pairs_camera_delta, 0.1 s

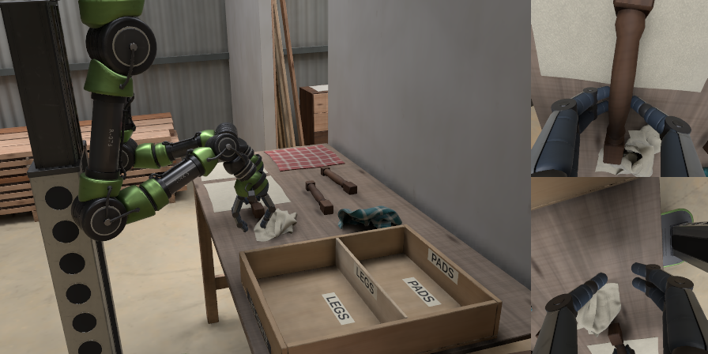R -32 129 1348, 5 94 35, -99 8 -10, 33, tips 0 -26 146, 12 25 147, -12 25 147. L -47 71 1659, 4 94 35, 97 -13 22, 24, tips 0 21 145, 12 -19 147, -12 -20 147. Base. Camera 685, -4 -94 -35

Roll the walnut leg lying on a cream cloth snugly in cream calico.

R: position x=+1 y=+1 z=-2 grip=-1 thumb thumb_x=+0 thumb_y=+0 thumb_z=+0 index index_x=+0 index_y=+0 index_z=+0 middle middle_x=+0 middle_y=+0 middle_z=+0 | L: position x=+0 y=+0 z=-2 rotation rx=+0.1 ry=+0.0 rz=+0.0 grip=-15 thumb thumb_x=+0 thumb_y=-17 thumb_z=-6 index index_x=+0 index_y=+14 index_z=-5 middle middle_x=+0 middle_y=+15 middle_z=-5 | base forward=+0 left=+11 turn_left=+0.0
